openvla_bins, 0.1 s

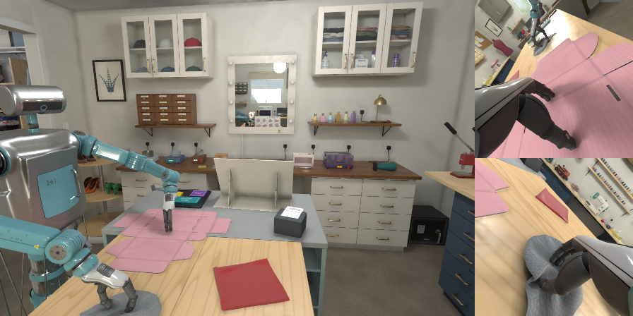R -333 411 746, 2 97 23, 100 -2 -3, 41, tips 16 20 124, 21 75 125, 5 77 125. L -316 303 1236, 2 98 21, -20 -20 96, 91, tips 15 6 124, 21 -100 126, 4 -100 125. Base. Camera 585, -1 -97 -22

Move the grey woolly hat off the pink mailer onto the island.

128 128 125 128 128 128 104 128 128 128 128 128 128 128 128 128 128 128 128 128 128 128 234 128 127 129 128 128 128 128 128 128 128 128 128
